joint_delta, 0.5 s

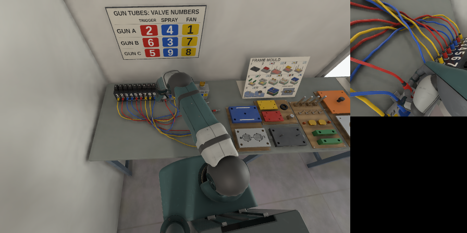R joints -12 79 61 23 -80, 697 110 42, 26 -55 -79, 13 84 -53, 2, tips 17 35 106, 18 57 109, 7 45 63. Torso joints 832. Base. Head -10 59. Camera 7 161 948, 51 -9 -86, -17 -98 0

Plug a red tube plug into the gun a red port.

R501507484509499498t504528480i507473476m500499501 B500500500
